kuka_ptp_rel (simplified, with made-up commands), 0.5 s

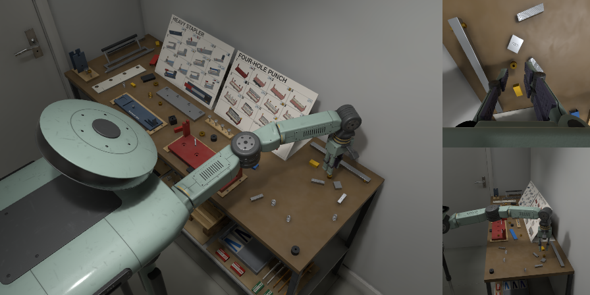R joints -3 100 93 36 81 97 72, 897 -188 75, -1 0 -100, -97 26 1, 31. Torso joints 615. Base. Camera -78 -570 1201, 48 49 -73, 71 -70 0

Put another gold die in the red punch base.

PTP_REL {A1 0.27, A2 -1.90, A3 0.56, A4 -0.09, A5 0.68, A6 -1.81, A7 0.20}
